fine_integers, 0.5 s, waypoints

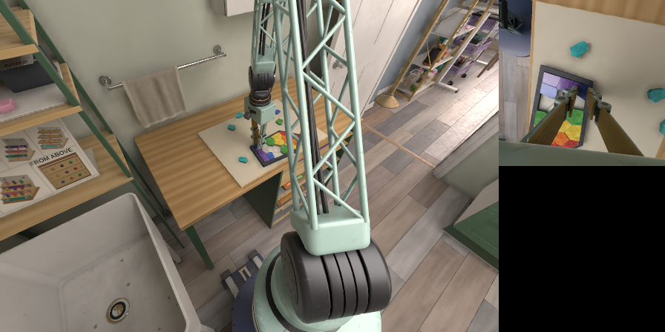R 611 -320 56, 0 0 -100, 100 0 0, 26. Base. Camera 41 164 784, 50 -38 -77, -60 -80 0
61111,-32022,5619,-22197,-22197,24,2613,0,0,0

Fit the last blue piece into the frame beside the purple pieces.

61202,-32151,6783,-22199,-22245,-19,4113,-28,6,1
